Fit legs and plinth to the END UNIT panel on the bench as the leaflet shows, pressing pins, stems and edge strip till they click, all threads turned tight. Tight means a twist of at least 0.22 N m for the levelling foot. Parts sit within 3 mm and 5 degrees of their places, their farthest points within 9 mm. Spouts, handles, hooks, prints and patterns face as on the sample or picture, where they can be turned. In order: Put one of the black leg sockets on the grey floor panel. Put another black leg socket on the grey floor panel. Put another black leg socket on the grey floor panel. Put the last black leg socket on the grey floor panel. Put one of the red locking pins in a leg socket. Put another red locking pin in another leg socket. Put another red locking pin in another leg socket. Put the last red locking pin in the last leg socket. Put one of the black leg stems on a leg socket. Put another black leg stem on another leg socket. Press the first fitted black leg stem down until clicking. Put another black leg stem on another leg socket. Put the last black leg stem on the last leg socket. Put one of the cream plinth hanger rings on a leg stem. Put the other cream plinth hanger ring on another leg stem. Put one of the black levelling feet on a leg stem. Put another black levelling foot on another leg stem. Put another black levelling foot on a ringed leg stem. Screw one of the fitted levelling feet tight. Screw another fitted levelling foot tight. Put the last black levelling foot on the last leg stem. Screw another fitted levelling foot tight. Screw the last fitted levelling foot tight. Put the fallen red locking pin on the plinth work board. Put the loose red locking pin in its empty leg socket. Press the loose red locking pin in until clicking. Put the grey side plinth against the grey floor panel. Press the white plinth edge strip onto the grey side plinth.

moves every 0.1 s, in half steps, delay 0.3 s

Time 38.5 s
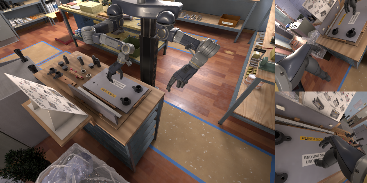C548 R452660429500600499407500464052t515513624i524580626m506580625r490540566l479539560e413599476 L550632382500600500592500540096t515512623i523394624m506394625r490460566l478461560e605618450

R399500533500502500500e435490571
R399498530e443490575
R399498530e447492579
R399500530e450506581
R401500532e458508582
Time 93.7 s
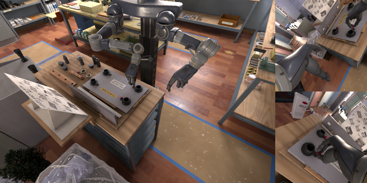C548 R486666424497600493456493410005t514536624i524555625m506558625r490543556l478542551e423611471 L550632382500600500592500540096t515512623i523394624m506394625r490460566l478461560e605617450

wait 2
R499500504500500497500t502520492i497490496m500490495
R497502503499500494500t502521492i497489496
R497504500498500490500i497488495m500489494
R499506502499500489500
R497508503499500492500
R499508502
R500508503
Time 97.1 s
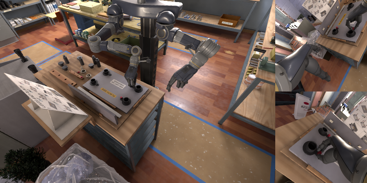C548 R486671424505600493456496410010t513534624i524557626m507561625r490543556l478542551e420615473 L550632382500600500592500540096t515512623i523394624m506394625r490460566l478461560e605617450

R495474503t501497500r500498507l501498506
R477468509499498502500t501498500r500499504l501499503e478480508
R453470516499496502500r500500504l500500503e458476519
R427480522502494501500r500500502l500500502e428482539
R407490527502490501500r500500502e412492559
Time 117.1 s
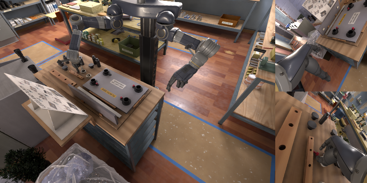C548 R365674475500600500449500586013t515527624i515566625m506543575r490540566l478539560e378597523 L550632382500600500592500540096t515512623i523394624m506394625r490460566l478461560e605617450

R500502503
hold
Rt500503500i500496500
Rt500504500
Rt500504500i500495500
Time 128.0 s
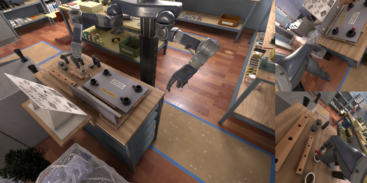C548 R371661471499600500428500570003t515534624i516558626m507545563r490542556l478541551e379588525 L550632382500600500592500540096t515512623i523394624m506394625r490460566l478461560e605617450

R545492478500468500500
R539496481498470499500
R534496481500472500500
R537496481500470500500
R541496479500464500500
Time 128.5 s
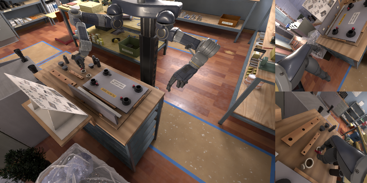C548 R383659464500600500410500544003t515534624i516558626m507545563r490542556l478541551e380586521 L550632382500600500592500540096t515512623i523394624m506394625r490460566l478461560e605617450

R545498478498462499500e508490484
R545498475498464499500
R546498476500464500500
R546498476500464500500
R546498476500464500500
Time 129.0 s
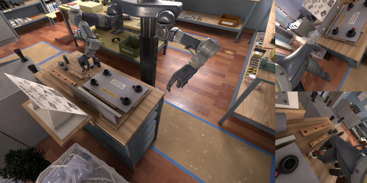C548 R394658458500600500401500513003t515534624i516558626m507545563r490542556l478541551e381585518 L550632382500600500592500540096t515512623i523394624m506394625r490460566l478461560e605617450

R545498475498464499500e510494482
R546498476498462499500e507500485
R545496478500462500500e504510485
R545498478500464500500
R542498478498464499500
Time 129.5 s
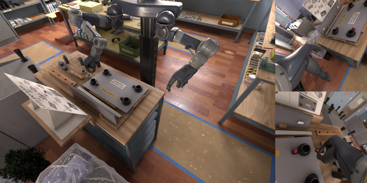C548 R407658450500600500402500478003t515534624i516558626m507545563r490542556l478541551e384584512 L550632382500600500592500540096t515512623i523394624m506394625r490460566l478461560e605617450

R538498480498466499500
R533498483500468500500
R527500486500474500500
R523500488498480499500
R531504484498480499500e508500484
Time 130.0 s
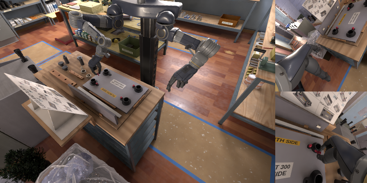C548 R419657443500600500415500447003t515534624i516558626m507545563r490542556l478541551e385586509 L550632382500600500592500540096t515512623i523394624m506394625r490460566l478461560e605617450

R539506481500478500500e513500475
R538508480500480500500e511508475
R533510483500482500500e511508478
R527512486498478499500
R526512488498474499500
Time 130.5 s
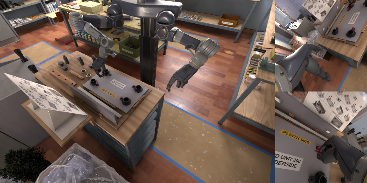C548 R428659438500600500429500430003t515534624i516558626m507545563r490542556l478541551e387586505 L550632382500600500592500540096t515512623i523394624m506394625r490460566l478461560e605617450

R530512486500470500500
R537516481500466500500t503513495i502488496r500501499l500501500
R543520476500464500500e511510481
R545520475500464500500
R542518478498466499500
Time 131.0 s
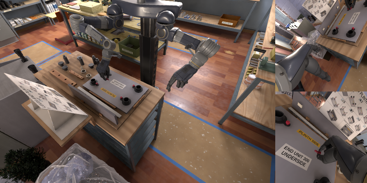C548 R436662433500600500448500415003t515534624i516558626m507545563r490542556l478541551e388589501 L550632382500600500592500540096t515512623i523394624m506394625r490460566l478461560e605617450

R535518483498468499500
R526516488498478499500
R516516493498488499500t501512496
R507518498
R502520501500498500500e501508496
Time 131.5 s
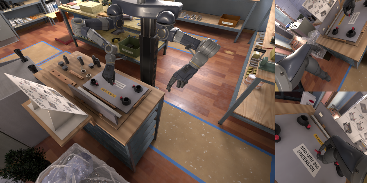C548 R448668426500600500478500403002t517535624i516559626m507545563r490543556l478542551e391593496 L550632382500600500592500540096t515512623i523394624m506394625r490460566l478461560e605617450

R500518503
R499514504
R499508504
hold
hold
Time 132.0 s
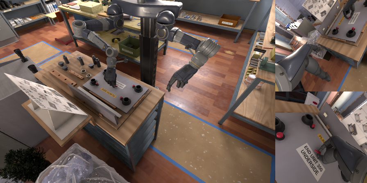C548 R449673426500600500482500402002t517535624i516559626m507545563r490543556l478542551e392596494 L550632382500600500592500540096t515512623i523394624m506394625r490460566l478461560e605617450

Rt500509497i501491497
Rt500503499i500497499
Rt500499500i500501500
Rt500498500i500503500
Rt501497500i500504500
Rt500497500i499505500
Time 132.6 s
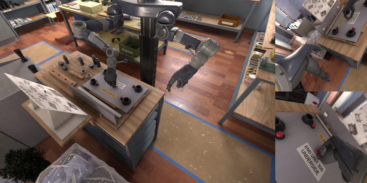C548 R449673426500600500482500402004t516533624i516559626m507545563r490543556l478542551e392597494 L550632382500600500592500540096t515512623i523394624m506394625r490460566l478461560e605617450

Rt500494500i499509500m500498503r500498504l501498503
Rt499496500i499510500m500499503r500499503l500499503
Ri499509500m500499507r500498506l500499504
R499500502i499506500m500500504r500499504l500499502
Rt499501500m499500508r500499506l501498506
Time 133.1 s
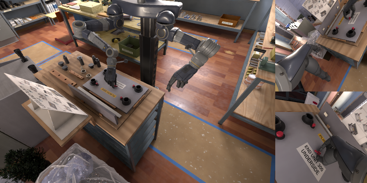C548 R449674426500600500481500402011t516528624i515564625m507544564r490541558l478541552e392597494 L550632382500600500592500540096t515512623i523394624m506394625r490460566l478461560e605617450

Rt500506499i501495500m499500504l501499504
Rt500511498i502489499m500500499r500501499l501500500
Rt501512497i502486497r500500497
Rt500508498m500500497r500500497
Rt499490502i499506502m500499503r500500502l500500502
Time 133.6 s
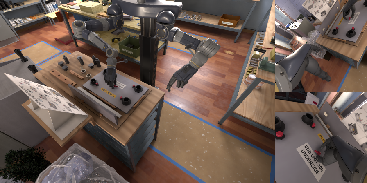C548 R449674426500600500481500402011t516530624i515569625m506543573r490540565l479539559e392597494 L550632382500600500592500540096t515512623i523394624m506394625r490460566l478461560e605617450

Rt499488502i498508502m500500505r500500502l500500502
Rt499488502i498508502r500500502
R499488502t499497500i498506501r500500502l500500501
R497478503t500501500i499504501
R495474503498500496500i500499500
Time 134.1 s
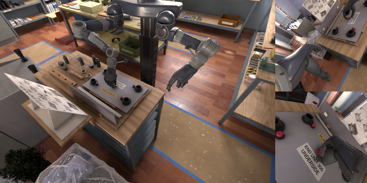C548 R449674426500600500481500402013t515526624i515566625m507543573r490540564l479539558e392597494 L550632382500600500592500540096t515512623i523394624m506394625r490460566l478461560e605617450

R491478505498500490500l500500501
R488488505497500482500i500497499e477500533
R488496505495500472500i500498500
R486498504494500466500
R486500504494500464500
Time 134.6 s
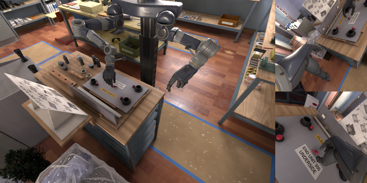C548 R448669426505600499481500402016t515526624i515569626m507543574r490540566l479539560e390595497 L550632382500600500592500540096t515512623i523394624m506394625r490460566l478461560e605617450

R485502506491500464500
R486502507491500464500e478532555
R486504507493500465500
R485506506494500466500
R489504504495500472500
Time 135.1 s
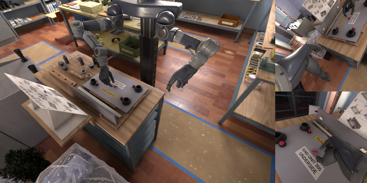C548 R446669426537593493481500402015t515526624i515568626m507543574r490540566l479539560e381603512 L550632382500600500592500540096t515512623i523394624m506394625r490460566l478461560e605617450

R492502504495500481500
R496502505498500490500
R497500503499502494500
hold
R499500502500500497500
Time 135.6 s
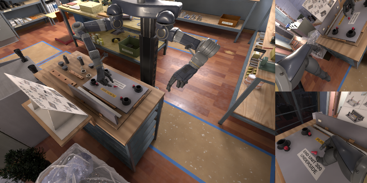C548 R444669427558580489482500402015t515526624i515568626m507543574r490540566l479539560e378610523 L550632382500600500592500540096t515512623i523394624m506394625r490460566l478461560e605617450

hold
hold
hold
hold
hold
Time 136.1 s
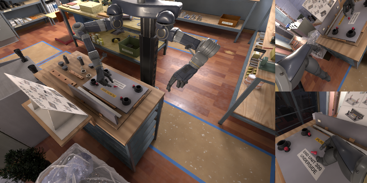C548 R444669427560579489481500402015t515526624i515568626m507543574r490540566l479539560e378611524 L550632382500600500592500540096t515512623i523394624m506394625r490460566l478461560e605617450

hold
R507500501500496500500e501498493
R515500497500494500500e504498483
R522502492497492500500e505506481
R523504491497490500500e508514478
R517510496500492500500e507514482
R508514499
R502514501
